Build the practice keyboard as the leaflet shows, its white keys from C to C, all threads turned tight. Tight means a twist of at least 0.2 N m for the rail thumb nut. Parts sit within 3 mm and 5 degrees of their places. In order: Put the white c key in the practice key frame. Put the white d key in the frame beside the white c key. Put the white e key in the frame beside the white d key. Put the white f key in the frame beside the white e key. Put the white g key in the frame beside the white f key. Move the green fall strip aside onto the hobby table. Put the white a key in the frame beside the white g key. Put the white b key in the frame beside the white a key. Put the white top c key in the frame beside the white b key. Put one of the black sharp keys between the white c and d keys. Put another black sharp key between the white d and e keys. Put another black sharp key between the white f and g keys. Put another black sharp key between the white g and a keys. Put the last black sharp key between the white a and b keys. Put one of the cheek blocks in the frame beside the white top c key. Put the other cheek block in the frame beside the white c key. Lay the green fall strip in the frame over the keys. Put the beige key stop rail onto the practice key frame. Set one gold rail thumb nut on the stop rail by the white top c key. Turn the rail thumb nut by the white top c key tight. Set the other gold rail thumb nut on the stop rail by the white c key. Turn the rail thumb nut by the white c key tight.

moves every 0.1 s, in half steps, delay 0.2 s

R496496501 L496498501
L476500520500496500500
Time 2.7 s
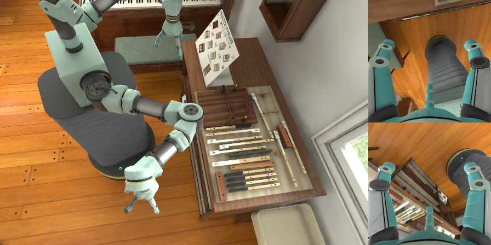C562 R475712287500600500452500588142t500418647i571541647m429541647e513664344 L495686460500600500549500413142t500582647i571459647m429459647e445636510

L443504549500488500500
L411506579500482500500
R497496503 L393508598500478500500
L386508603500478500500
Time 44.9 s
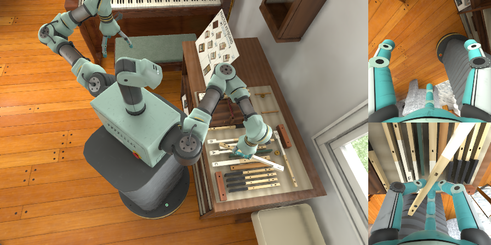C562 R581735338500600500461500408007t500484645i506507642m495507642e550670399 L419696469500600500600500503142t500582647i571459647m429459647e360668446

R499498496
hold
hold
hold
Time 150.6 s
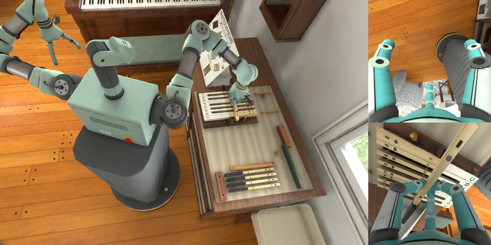C562 R581735413501600501401501489006t500485645i505507642m494507642e522648436 L354696455500600500591500542142t500582647i571459647m429459647e309667410

R515500558503402499500
R517498559502402501500
R517498559501402498500
R515498560503402499500
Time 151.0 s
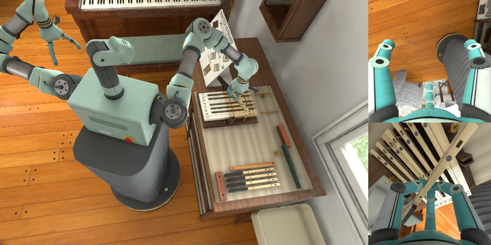C562 R583736422501600502420502440006t500485645i505507642m494507642e523645435 L354696455500600500591500542142t500582647i571459647m429459647e309667410

R517498559503402499500
R515500558502402501500
R515504553502406501500e530492486
R513518546500420500500e532508492
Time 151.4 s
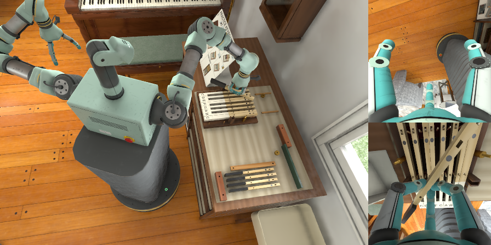C562 R586736431499600503462502408006t500485645i505507642m494507642e525642433 L354696455500600500591500542142t500582647i571459647m429459647e309667410

R512538537503438499500
R508560524503462499500
R504572512e518560512
R502558504
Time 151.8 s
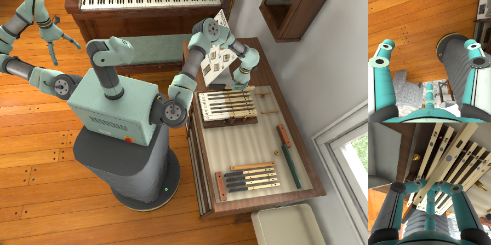C562 R588738440498600502507502400006t500485645i505507642m494507642e530642431 L354696455500600500591500542142t500582647i571459647m429459647e309667410

R501534498500498500500
hold
hold
hold
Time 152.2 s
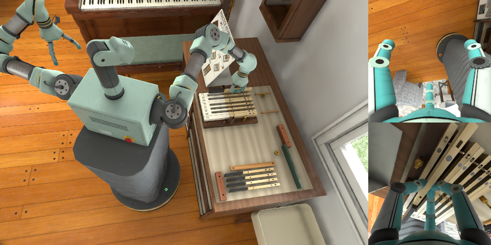C562 R588748441498600503515503401006t500485645i505507642m494507642e532649433 L354696455500600500591500542142t500582647i571459647m429459647e309667410

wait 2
R499502497
R499508497
R499512497
R501516496
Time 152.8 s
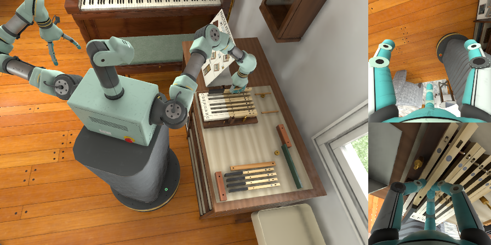C562 R588748441498600503515503401006t500485645i505507642m494507642e532650433 L354696455500600500591500542142t500582647i571459647m429459647e309667410

R502520497
R502522497
R501516498
hold
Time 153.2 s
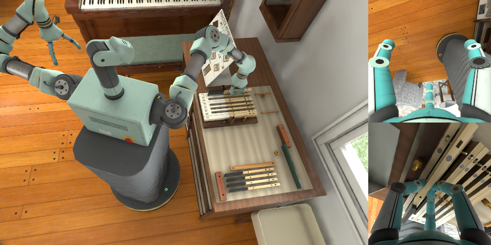C562 R588751441498600502515503401006t500485645i505507642m494507642e533651433 L354696455500600500591500542142t500582647i571459647m429459647e309667410

hold
hold
hold
Rt500513494i489491492m511491492
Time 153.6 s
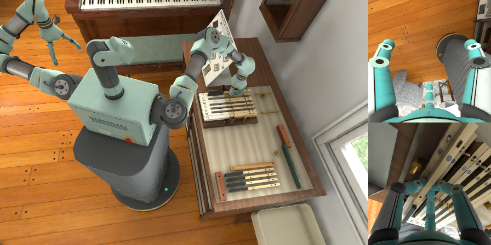C562 R588753441498600503515503401006t500485645i505507642m494507642e533653433 L354696455500600500591500542142t500582647i571459647m429459647e309667410

Rt500501500i499500500m501500500
Rt500499500i501501500m499501500
Rt500498500i502501500m498501500
hold
Rt500499499
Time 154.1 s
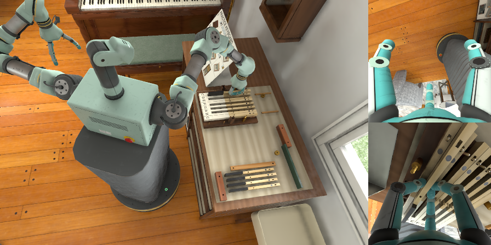C562 R588753441498600503515503401010t500483646i506508643m493508643e533653433 L354696455500600500591500542142t500582647i571459647m429459647e309667410

Ri501500500m499501500
Rt500499500i506502502m495501502
Rt500499501i508502503m493502503
Rt500498501i508502503m493502503
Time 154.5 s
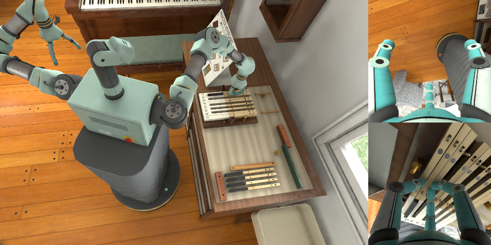C562 R588753441498600503515503401013t500481645i508508643m491509643e533653433 L354696455500600500591500542142t500582647i571459647m429459647e309667410

Ri506501502m495501502
Rm496501501
Rm498500501
Ri503501501
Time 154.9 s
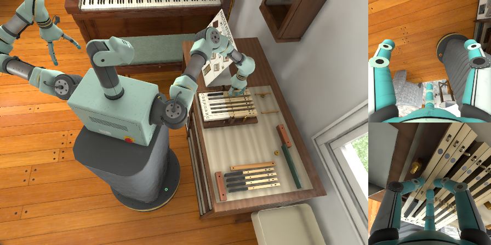C562 R588753441498600503515503401022t500479646i515510645m485510646e533653433 L354696455500600500591500542142t500582647i571459647m429459647e309667410

Ri503501501
Rm499500500
R502494497i503501501
R503456492i503501502m498500501
R505418482500504500500t500499500i504502501m498501500
R507408452500526500500i501501500
R513426418500554500500m499501500
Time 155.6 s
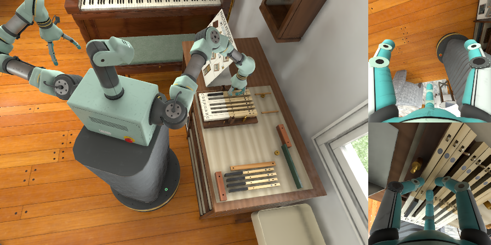C562 R588751441498600502515503401027t500479646i519511647m482510647e532649433 L354696455500600500591500542142t500582647i571459647m429459647e309667410

R516458384499578502500
R521480366499590502500
R525494356497596501500
R525498352498598499500
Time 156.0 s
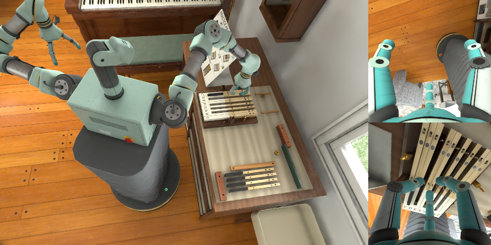C562 R590740431498600503494503400029t500478646i520512647m481511646e532643431 L354696455500600500591500542142t500582647i571459647m429459647e309667410

R524498351498598499500
R522498349498598499500
R522498349499598502500
R522500349499596502500
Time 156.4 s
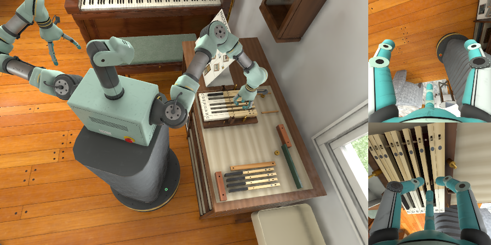C562 R593739409500600503445502417029t500478646i520512647m481511647e538642428 L354696455500600500591500542142t500582647i571459647m429459647e309667410

R524502351499598502500
R525504349497596501500
R524506351497598501500
R522510349497598501500e588536435
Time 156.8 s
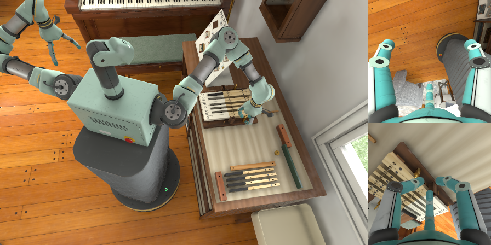C562 R597739383501600502408501462029t500478646i520512647m481511647e553646420 L354696455500600500591500542142t500582647i571459647m429459647e309667410

R522514349499598502500
R524518351500598500500
R524520351500596500500
R522520349498596499500
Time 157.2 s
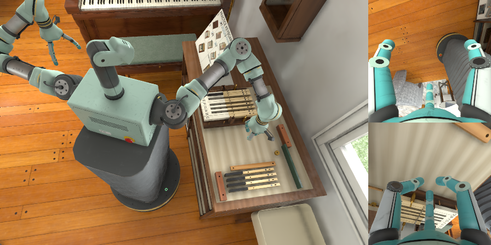C562 R600741363501600501400501507029t500478646i520512647m481511647e563650412 L354696455500600500591500542142t500582647i571459647m429459647e309667410

R522520349497596501500
R522520349499598502500
R524520351499598502500
R523520352500596500500
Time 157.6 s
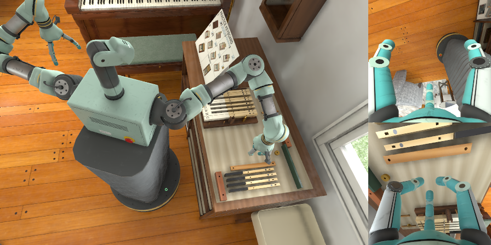C562 R604744340501600500417500556029t500478646i520512647m481511647e577658398 L355696455500600500591500542142t500582647i571459647m429459647e309667410

R522518361500590500500
R517516375500582500500
R513512403500564500500
R508508433498544499500
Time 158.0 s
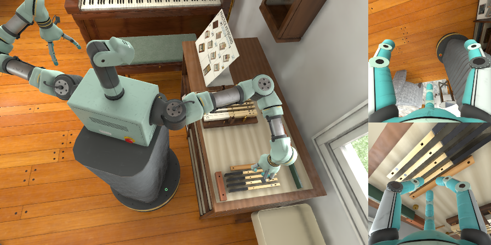C562 R607748317500600500456500590029t500478646i520512647m481511647e586667380 L355696455500600500591500542142t500582647i571459647m429459647e309667410

R504502462498526499500
hold
hold
hold
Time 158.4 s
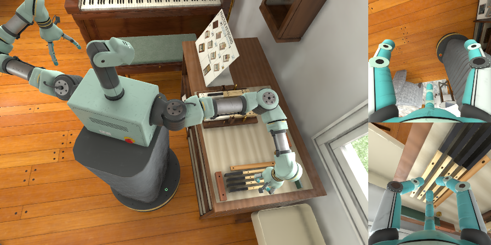C562 R609750304499600500485500599029t500478646i520512647m481511647e589671368 L355696455500600500591500542142t500582647i571459647m429459647e309667411

hold
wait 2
R501532496
R500562493
R500574493
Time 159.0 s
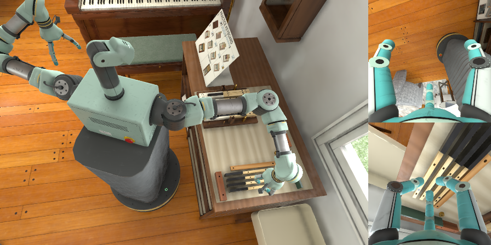C562 R609750304500600500486500599029t500478646i520512647m481511647e589671368 L355696455500600500591500542142t500582647i571459647m429459647e309667411

R499564494
R499544494
R499530494
R499522494
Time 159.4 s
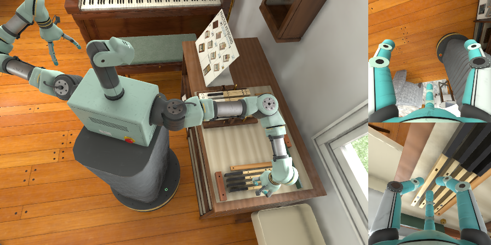C562 R609759303499600500486500599029t500478646i520512647m481511647e590675365 L355696455500600500591500542142t500582647i571459647m429459647e309667411

R500518493
R501512496i499499500
hold
hold
